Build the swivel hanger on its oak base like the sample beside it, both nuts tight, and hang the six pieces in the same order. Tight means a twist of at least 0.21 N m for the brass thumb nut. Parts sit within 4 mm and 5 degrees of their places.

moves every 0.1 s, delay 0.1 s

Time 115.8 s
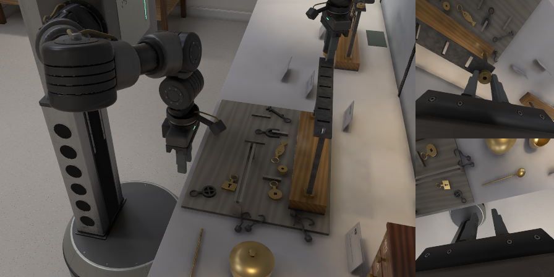C539 R485667435500600500477500403031e452577389 L591652545500600500489500599027e533579571

L500506500
hold
L500503500
hold
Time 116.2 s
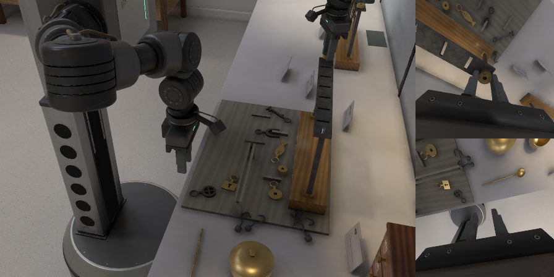C539 R485667435500600500477500403031e452577389 L591654545500600500489500599027e534580572

hold
R508503506500492500509
R517507513500482500500
R531513522500468500500
R542517530500458500500
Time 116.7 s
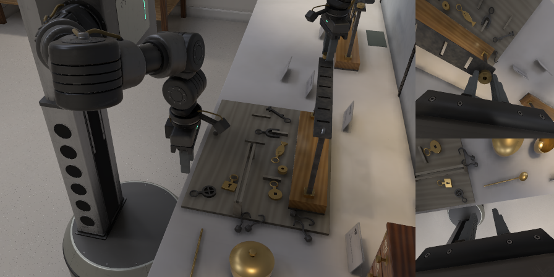C539 R488668437500600500488500401040e456577391 L591654545500600500489500599027e534580572

R547519535501452500500e554507534
R548520536501449500500e552507538
R548520536501449499500e547507539 L500503500
R548520536500449499500
